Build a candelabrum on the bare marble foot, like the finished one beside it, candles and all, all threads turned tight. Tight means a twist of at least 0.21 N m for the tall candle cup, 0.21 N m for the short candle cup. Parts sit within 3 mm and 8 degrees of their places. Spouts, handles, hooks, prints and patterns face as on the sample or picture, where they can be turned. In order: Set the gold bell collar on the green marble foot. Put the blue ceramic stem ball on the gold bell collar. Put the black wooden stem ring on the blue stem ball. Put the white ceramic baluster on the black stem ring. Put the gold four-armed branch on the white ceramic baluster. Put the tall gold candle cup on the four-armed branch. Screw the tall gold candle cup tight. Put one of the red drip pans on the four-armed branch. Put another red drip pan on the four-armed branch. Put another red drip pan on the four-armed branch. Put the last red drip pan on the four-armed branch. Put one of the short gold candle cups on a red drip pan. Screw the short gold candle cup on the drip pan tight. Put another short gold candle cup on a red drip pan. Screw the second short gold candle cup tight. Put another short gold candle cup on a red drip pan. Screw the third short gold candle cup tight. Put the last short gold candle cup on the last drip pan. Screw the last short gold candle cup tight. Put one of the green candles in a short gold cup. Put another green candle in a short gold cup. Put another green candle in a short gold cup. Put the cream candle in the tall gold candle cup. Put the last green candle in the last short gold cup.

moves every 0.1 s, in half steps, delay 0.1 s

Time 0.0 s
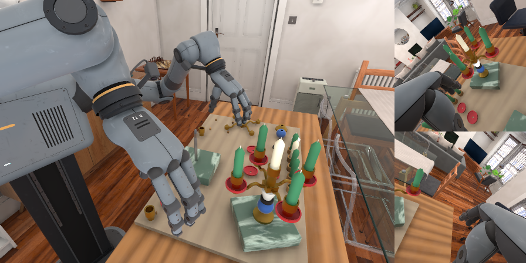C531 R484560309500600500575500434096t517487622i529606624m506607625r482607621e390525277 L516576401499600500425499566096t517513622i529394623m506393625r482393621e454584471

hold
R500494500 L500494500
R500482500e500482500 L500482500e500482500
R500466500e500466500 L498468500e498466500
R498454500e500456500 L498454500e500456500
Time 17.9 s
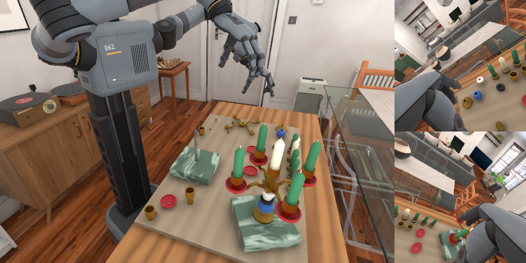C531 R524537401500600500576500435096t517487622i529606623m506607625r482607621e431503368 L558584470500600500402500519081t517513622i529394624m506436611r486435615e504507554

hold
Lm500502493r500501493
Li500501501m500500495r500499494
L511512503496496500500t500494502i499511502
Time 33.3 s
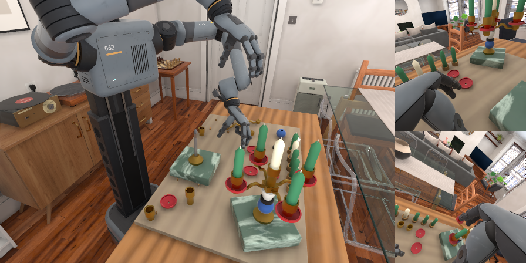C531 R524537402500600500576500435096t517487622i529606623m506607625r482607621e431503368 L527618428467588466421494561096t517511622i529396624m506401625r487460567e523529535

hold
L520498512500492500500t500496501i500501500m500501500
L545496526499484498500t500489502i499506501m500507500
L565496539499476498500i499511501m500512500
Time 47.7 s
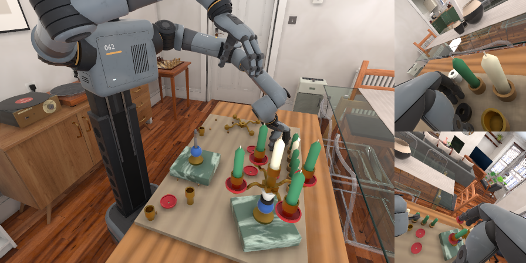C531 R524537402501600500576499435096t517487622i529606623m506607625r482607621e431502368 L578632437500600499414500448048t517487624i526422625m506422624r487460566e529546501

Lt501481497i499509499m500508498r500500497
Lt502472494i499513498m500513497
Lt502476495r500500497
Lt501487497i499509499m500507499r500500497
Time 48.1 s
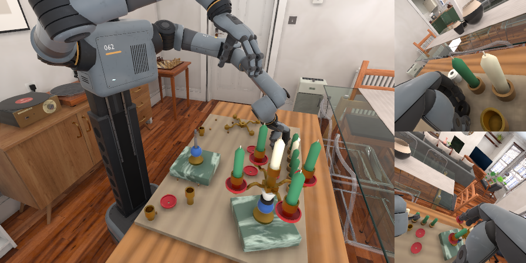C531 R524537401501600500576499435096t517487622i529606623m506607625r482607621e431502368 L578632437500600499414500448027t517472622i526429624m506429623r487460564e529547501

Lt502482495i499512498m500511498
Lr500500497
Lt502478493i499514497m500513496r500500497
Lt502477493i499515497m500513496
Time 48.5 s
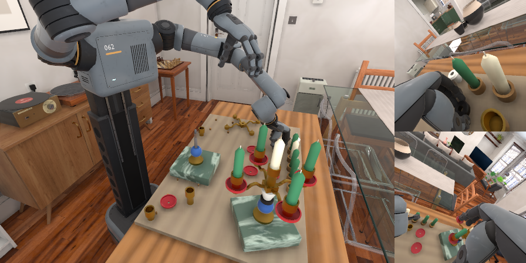C531 R524537402501600500576499435096t517487622i529606623m506607625r482607621e431502368 L578632437501600499414500448026t517472622i526430624m506430623r487460560e529547501

Lm500514496r500499498
Lr500499498
hold
hold
L498492501501500502500t502476492r500499499
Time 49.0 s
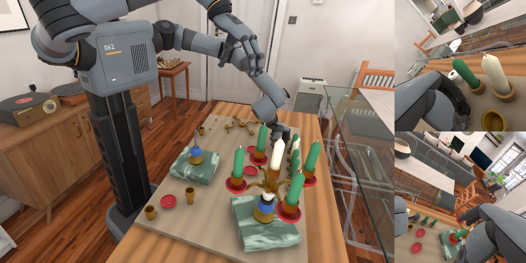C531 R524537402501600500576499435096t517487622i529606623m506607625r482607621e431502368 L578632437501600499414500448025t517473623i526431625m506431624r487459557e529547501

L498472501500500500500
L502450499
L497438504t502482495i499509498m500509497r500499499
L484428513500506500500t501495499i500505499m500505500r500499500
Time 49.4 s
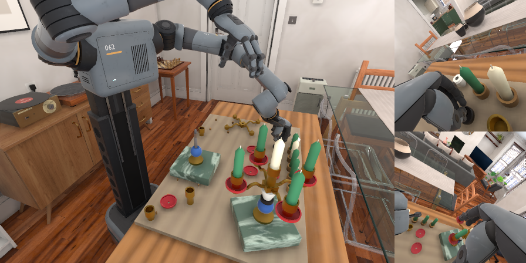C531 R524537401500600500576500435096t517487622i529606623m506607625r482607621e431503368 L578625437501600499414500448000t518454617i525442622m506442620r487458556e529544503

L472420523500514500500t501496500i500506499m500504500
L469434527500516500500t498513506i500497502m500497504r500502511
L481468516t499506503i500498501m500497502r500503509
Lt499512505i500496502m500494503r500501506
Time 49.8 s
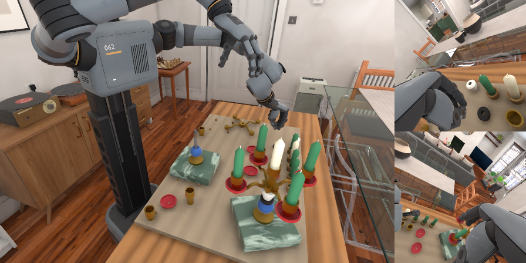C531 R524537402500600500576500435096t517487622i529606623m506607625r482607621e431502368 L573610442502600499410501456000t518458621i525442623m506443623r487459561e530535513

L502502499501500502500r500500503
Lm500498501
hold
Lt500501500
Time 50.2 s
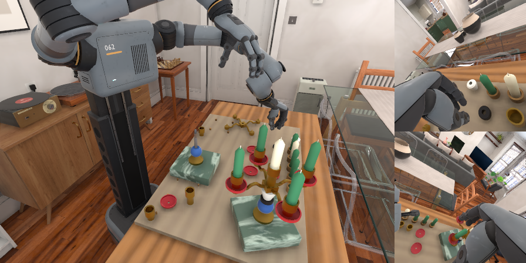C531 R524537401500600500576500435096t517487622i529606623m506607625r482607621e431502368 L573611442501600499410500456012t517467624i525439625m506439624r487460566e530534514

L502502499t500503500i500497500m500497500
L510516493501494497500t500509500i501492500m500492500
L517530489504490495500t500514500i501487500m500486500
L520542486504490495500t500517500i502483500m500483500
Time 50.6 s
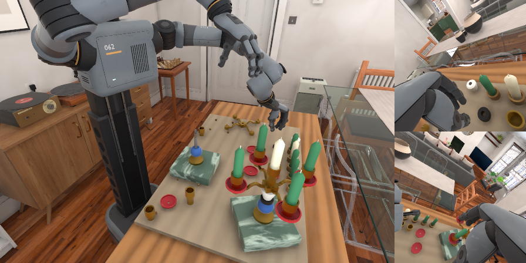C531 R524537402501600500576499435096t517487622i529606623m506607625r482607621e431502368 L574613441502600500411502453022t517472624i525434625m506434624r487460567e530535512

L518546486504490495500t500517500i502483500m500483500
L510538493i501489500m500489500
L504526498501498497500
L501512502
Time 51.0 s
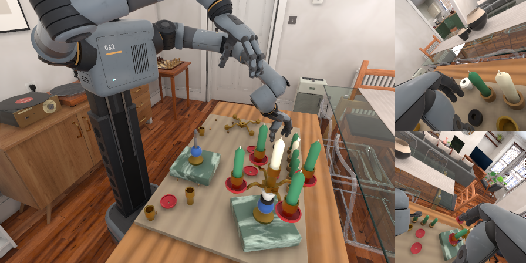C531 R524537401500600500576500435096t517487622i529606623m506607625r482607621e431502368 L578621439504600503414505449058t517490624i527416625m506416624r487460567e530540504

hold
L500500500
hold
L499506498t500497500i500503500m500504500
L501524497t500496500i500504500m500505500
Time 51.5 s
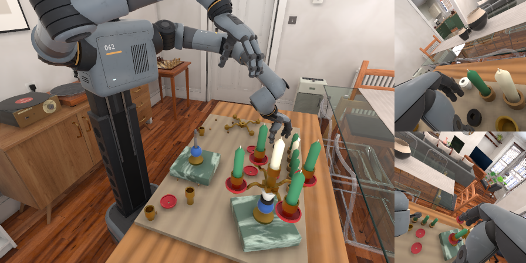C531 R524537402500600500576500435096t517487622i529606623m506607625r482607621e431502368 L578623439505600503414506449060t517492624i527416625m506415624r487460567e530541504

L503540496498500501500i500504500m500505500
L503544496t500496500i500505500m500505500
L501538497i500505500m500504500
L499526498t500496500
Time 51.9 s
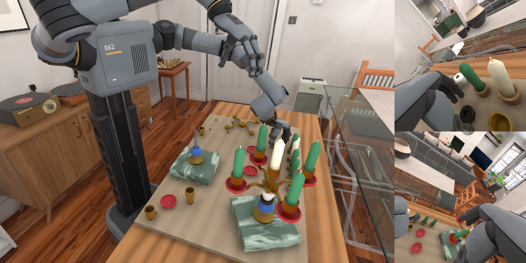C531 R524537402500600500576500435096t517487622i529606623m506607625r482607621e431502368 L578630438504600502414505448051t517488624i527420625m506421625r487460567e529545501

L498514501t500496500
Lt501495500i500503500m500503500
Lt501489499i500506499m500506499r500500497
Lt500498500i500499500m500499500r500500499
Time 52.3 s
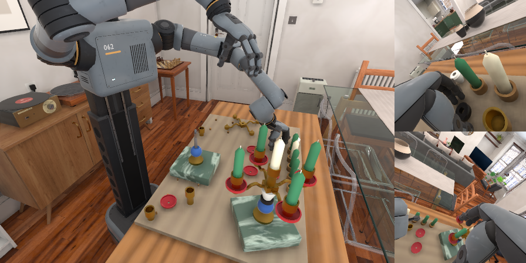C531 R523537402501600500576499435096t517487622i529606623m506607625r482607621e431502368 L578632438504600501414504449044t516485624i526424625m506424625r487460567e529546500

Lm500498500r500500501
Lt501496500i500503500m500503500
L503510505t501490500i499511500m500511500
L502508504t501487500i499513500m500512500
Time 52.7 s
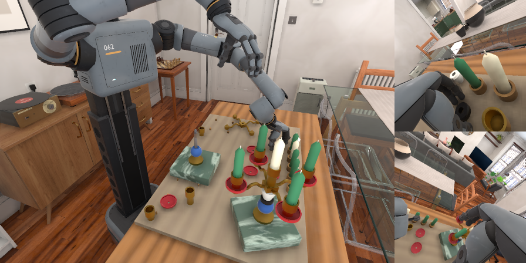C531 R523537402501600500576499435096t517487622i529606623m506607625r482607621e431502368 L578632438504600501414504449043t516484624i526425625m506425624r487460567e529546501

Lt501487500i499507500m500510500
L505508504t501486499i500505499m500505500
Lt502490498i500504499m500502499r500500499
Lt502479495i499509498m500506497r500500497
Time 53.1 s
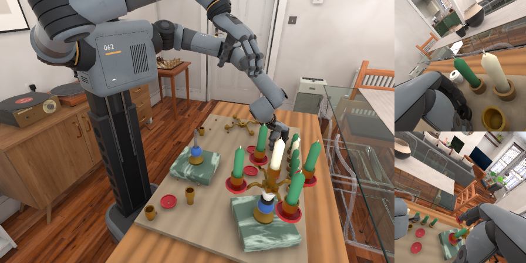C531 R523537401501600500576499435096t517487622i529606623m506607625r482607621e431502368 L578632437504600501414504449028t516481625i525436625m506436625r487460567e529546501

Lt504469490i499513495m500511494
Lt504468490i499513495m500511495r500500497
Lt504467490i499515495m500513495r500500497
Lr500500497
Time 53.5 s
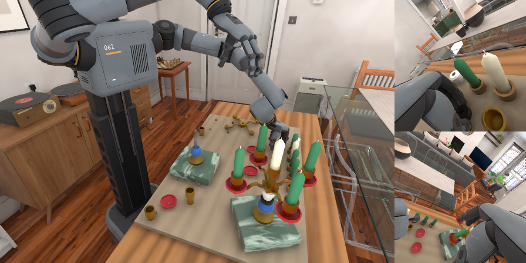C531 R523537401501600500576499435096t517487622i529606623m506607625r482607621e431502368 L578632438504600501414504449025t516479624i525438624m506437624r487459564e529546501

L502506504t502479495i499510497m500509497r500500499
L501504502500500500500t500495499i500502499m500502499r500500501
L499500498499500503500t500501500i500499500m500499500r500500502
L498500496497500504500t500501500i500498500m500498500
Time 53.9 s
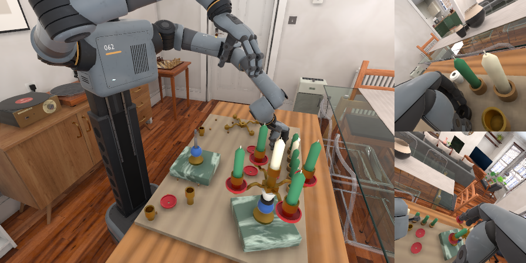C531 R524537402501600500576499435096t517487622i529606623m506607625r482607621e431502368 L578632438504600501414504449026t516480624i525437625m506437624r487459562e529546501

L496500497497500504500t500501500i500498500m500498500
L496500497500500504500t500502500i500497500m500498500
L496502497500500504500t501505500i501490500m500491500r500500501
L499506498t501506500i501489500m500489500r500500502
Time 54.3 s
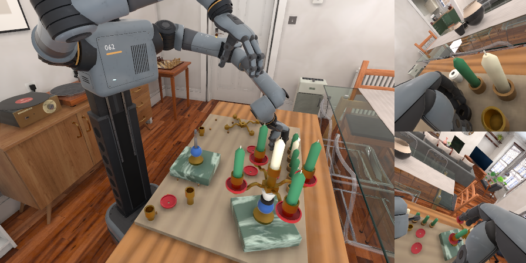C531 R524537402500600500576500435096t517487622i529606623m506607625r482607621e431502368 L577632437501600500414501448031t515482624i525435625m506434624r487459563e529546501

L500510500t501503500r500500502
Lr500500502
L497510499t502501500
Li500499500
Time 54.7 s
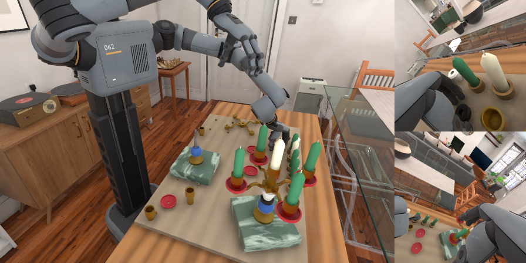C531 R524537402501600500576499435096t517487622i529606623m506607625r482607621e431502368 L577632437500600499414500448043t516484624i526424625m506424624r487459566e529546501

Lt502502500i500499500r500500501
L500510500t501496500i500503500m500503500
Lt501490500i499509500m500509500
L500508500t501488500i499511500m500511500
Lt501488500i499512500m500511500
Lt501488500i499506500m500504500
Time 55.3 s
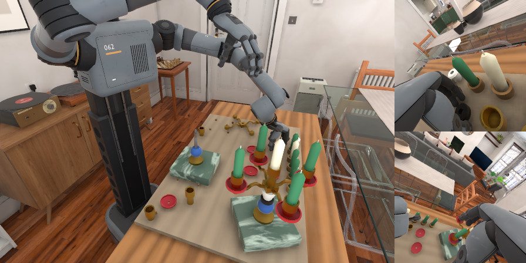C531 R523537402501600500576499435096t517487622i529606623m506607625r482607621e431502368 L577632437500600499414500449034t516480624i526429625m506431624r487460567e529546501

Lt502500500i499506500m500499500
Lt502491498i500504499m500504499r500500499
Lt503480494i499509497m500510496r500500497
Lt504468490i499512495m500514495
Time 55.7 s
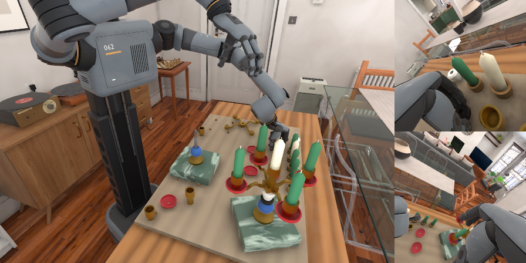C531 R523537402501600500576499435096t517487622i529606623m506607625r482607621e431502368 L577632436500600499414499449029t515480624i525435625m506433625r487459567e529546501

Li499513495m500512495r500500497
Lt504469490i499514496m500513495r500500497
L504506503t504472491i499512496m500512495r500500497
L502502499500500500500t504475493i499511497m500511496r500500497
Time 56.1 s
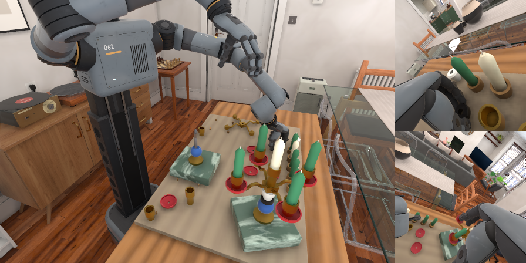C531 R523537401501600500576499435096t517487622i529606623m506607625r482607621e431502368 L577632436500600499414499449025t515477623i525436624m506435624r487459563e529546500

L499498498t503480495i499509498m500509497r500500497
L499494498t503482496i499508498m500508497
L500490500500500500500t502486497i500506498m500506498r500499497
L500486500
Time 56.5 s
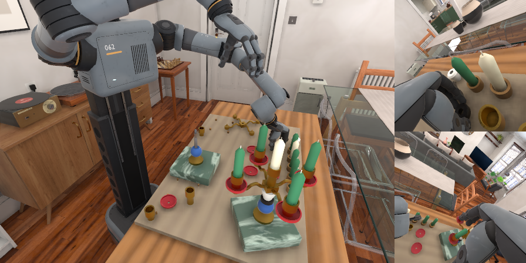C531 R524537402500600500576500435096t517487622i529606623m506607625r482607621e431502368 L577632436499600499414499449026t515477623i525435625m506435625r487459559e529546501

L500488500
L500494500r500499499
hold
hold
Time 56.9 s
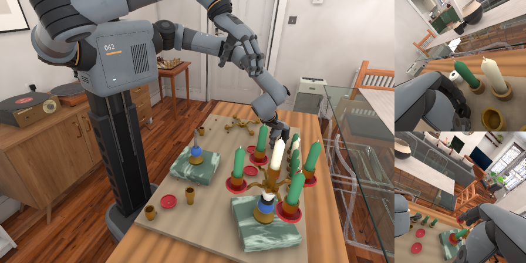C531 R524537402500600500576499435096t517487622i529606623m506607625r482607621e431502368 L577630436499600499414499449026t516477623i525435625m506434625r487458557e529545501

L488476513500504500500t502485497i499507498m500507497
L476452528500508500500m500508497
L465432541500510500500t502484496i499508498
L459422548500512500500t502482496i499509498m500509497
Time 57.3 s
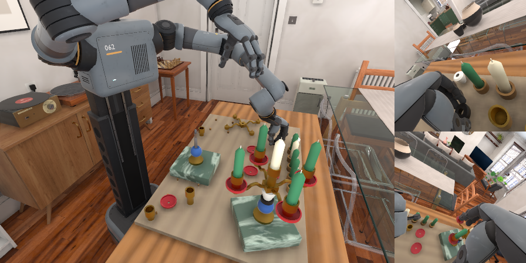C531 R524537401500600500576500435096t517487622i529606623m506607625r482607621e431502368 L575625439499600499413499451026t516477624i525435625m506434624r486458557e530541506

L457416549500514500500t502481496
L454416546500514500500
L447420541501514502500
L437426535501514502500
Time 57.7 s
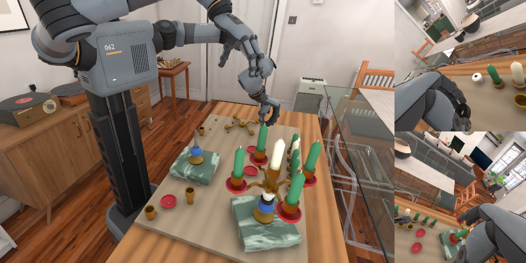C531 R524537402500600500576500435096t517487622i529606623m506607625r482607621e431502368 L565607449500600498408499460026t516477624i525435625m506434625r486458557e528529523

L424436523501514502500
L413446511501514502500
L405460495501514502500
L400474484501512502500
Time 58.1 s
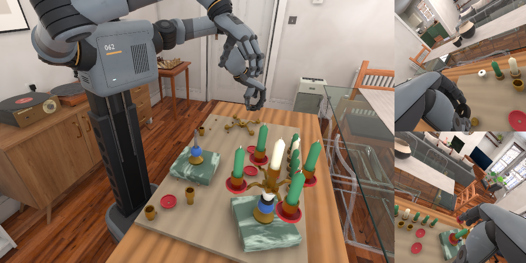C531 R524537402500600500576500435096t517487622i529606623m506607625r482607621e431502368 L549593454500600498405499470026t515477624i525435625m506434625r486458557e523520534

L399480478500512500500
L398484476500510500500
L398486476501510502500
L398486476501510502500
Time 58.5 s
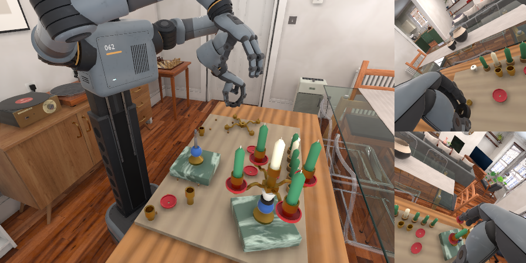C531 R524537402500600500576500435096t517487622i529606623m506607625r482607621e431502368 L527588450500600498402499479026t515477624i525435625m506434625r486458557e525520530

L397486474501512502500
L399484473501512502500e518494412
L400486468500516500500e512470395
L407486458500522500500e501456387
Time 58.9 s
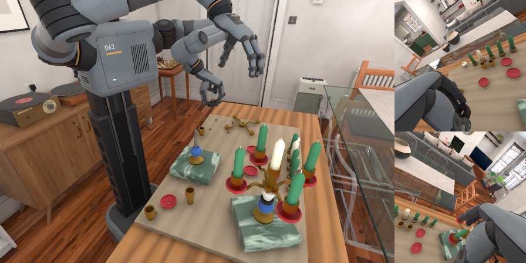C531 R524537402500600500576500435096t517487622i529606623m506607625r482607621e431503368 L505584445499600499401499487026t515477624i525435625m506434625r486458557e530522514

L423486438501534502500e490446397
L444488421501546502500e480438416
L475494407500556500500e485456454
L503496400500564500500e493484486
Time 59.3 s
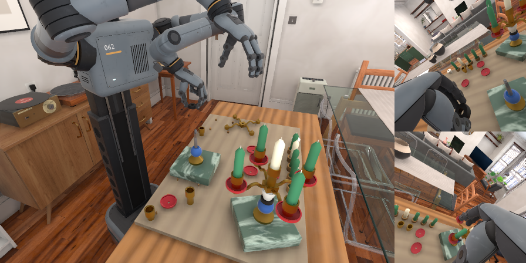C531 R524537401500600500576500435096t517487622i529606623m506607625r482607621e431502368 L488581432499600499401499512026t515477624i525435625m506434625r486458557e528511491

L518498399500564500500e501500502
L523502405498560501500e503506505
L520512429498546501500
L513516455498528501500
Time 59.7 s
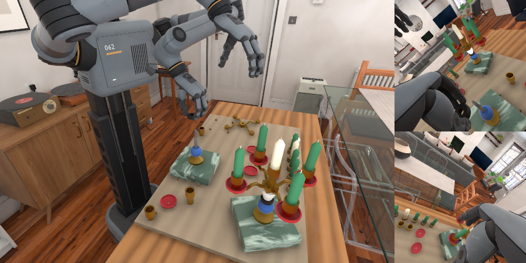C531 R524537402500600500576500435096t517487622i529606623m506607625r482607621e431502368 L490582411499600501417499555026t515477624i525435625m506434625r486458557e527509488

L505512479498512501500
hold
L503500501
L503500501
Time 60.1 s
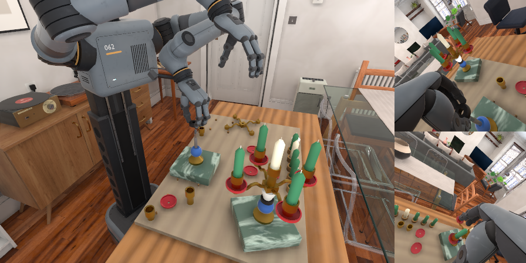C531 R524537401500600500576500435096t517487622i529606623m506607625r482607621e431502368 L491584405498600501424498565026t515477624i525435625m506434625r486458557e527511488

hold
hold
L503512501
L504522503
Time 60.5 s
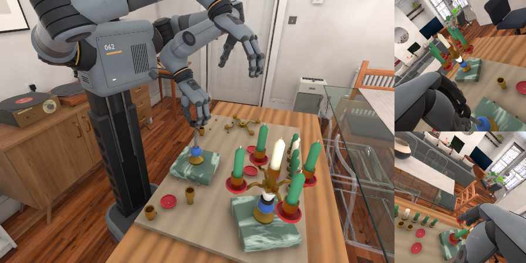C531 R524537402500600500576500435096t517487622i529606623m506607625r482607621e431502368 L491584405498600500424499565026t515477624i525435625m506434625r486458557e527511488

L502516504
hold
hold
hold
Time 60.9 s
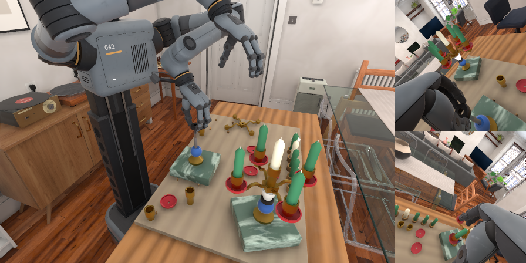C531 R524537402500600500576500435096t517487622i529606623m506607625r482607621e431502368 L492587405498600500424499565026t515477624i525435625m506434625r486458557e528512488

L500500500t501482495
L500504500
L500508500
L500510500
L500510500
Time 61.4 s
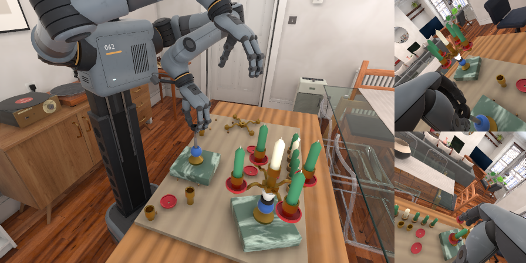C531 R524537402500600500576500435096t517487622i529606623m506607625r482607621e431502368 L492588405498600500424499565026t514477623i525435625m506434625r486458557e528513488

L498510501
L498512501
L500512500
L500512500
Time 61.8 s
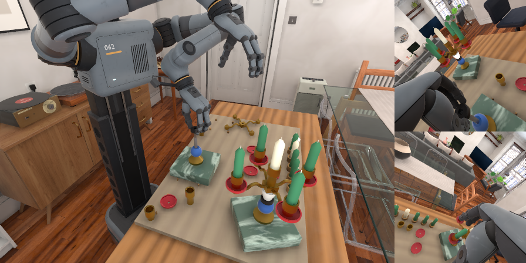C531 R524537402500600500576500435096t517487622i529606623m506607625r482607621e431502368 L492591405498600500424499565026t514477623i525435625m506434625r486458557e528514487

L500510500
L500510500
L499510498
L499510498
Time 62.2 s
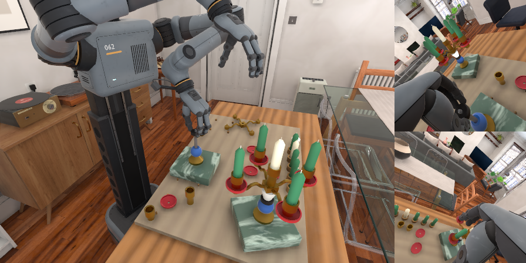C531 R524537402500600500576500435096t517487622i529606623m506607625r482607621e431502368 L492593405498600500424499565026t514477623i525435625m506434625r486458557e528515487

L500512500t503482496m500510496
L498512501
L498512501
L500512500
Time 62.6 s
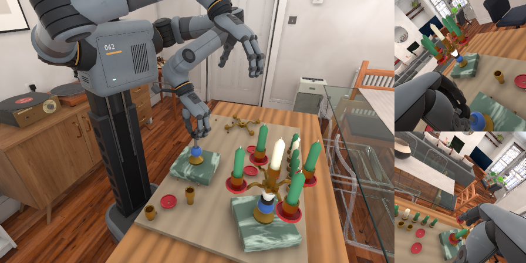C531 R524537402500600500576500435096t517487622i529606623m506607625r482607621e431502368 L492596405498600500424499565026t514477623i525435625m506434625r486458557e528517486

L500508500
hold
hold
L500518500
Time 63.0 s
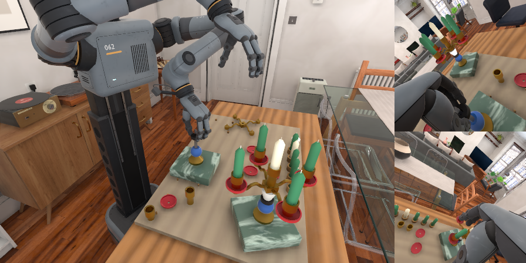C531 R524537402500600500576500435096t517487622i529606623m506607625r482607621e431502368 L492597405498600500424499565026t515477623i525435625m506434625r486458557e528518486

L500536500
L500540500
L500536500
L500528500
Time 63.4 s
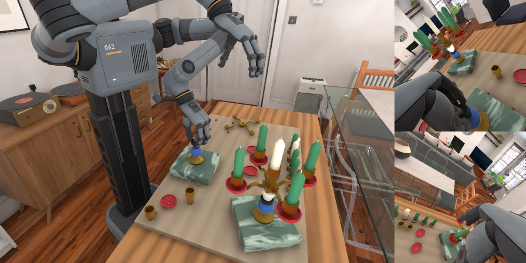C531 R524537401500600500576500435096t517487622i529606623m506607625r482607621e431502368 L492604405498600500424498565026t515477623i525435625m506434625r486458557e528521484

L500518500
L500508500
hold
hold
L500500500t503486497i500507498m500507497
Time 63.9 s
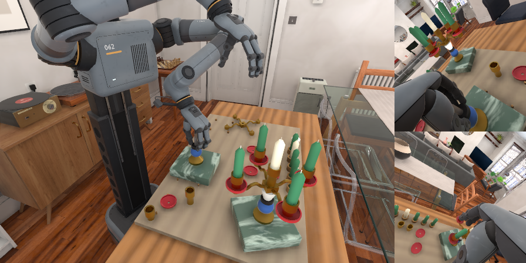C531 R524537402500600500576499435096t517487622i529606623m506607625r482607621e431502368 L492607405498600500424499565026t515477623i525436625m506435624r486458557e528523483

L500498500t501495499i500502499m500503499
Lt500501500i500499500m500499500
Li500499500
L500498500t500501500i500498500m500498500
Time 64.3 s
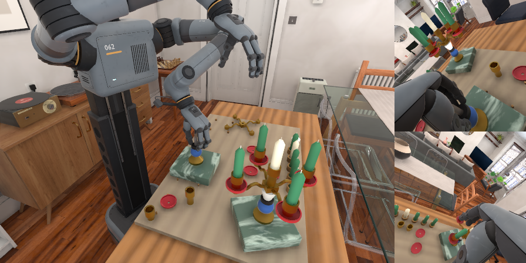C531 R524537402500600500576500435096t517487622i529606623m506607625r482607621e431502368 L492607405498600500424499565029t515479624i525435625m506434624r486458557e528523483

L501494502t500502500i500497500m500497500
L513484516t500505500i501493500m500493500r500501502
L531476534t501510500i501487500m500488500r500501505
L551478551499498498500t501513500i502484500m500485500r500502506
